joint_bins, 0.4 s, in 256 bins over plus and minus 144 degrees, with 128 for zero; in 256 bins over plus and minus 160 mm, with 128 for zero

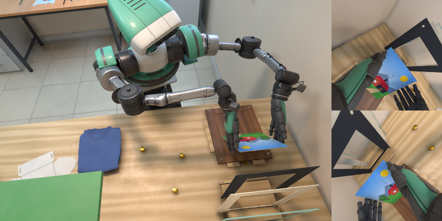R joints 118 -9 -87 67 -110 74 -2, 602 244 206, 47 76 -45, 29 -62 -73, 29, tips 56 104 74, 27 143 97, 4 153 102, -17 143 99, -39 121 87. L joints 71 74 -38 97 102 -66 84, 601 294 200, 16 -91 -39, -69 -38 61, 29, tips 56 -104 74, 26 -144 97, 4 -153 102, -18 -146 96, -40 -121 87. Torso joints 137. Base. Camera 859 -146 922, -55 14 -82, 33 94 -6

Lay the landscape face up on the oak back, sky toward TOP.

126 128 128 125 141 128 126 74 128 128 128 128 128 127 128 128 128 127 130 126 128 128 128 132 126 125 126 127 114 133 72 128 128 128 128 128 128 128 128 128 128 129 129 128 128 128 128 128 128 128
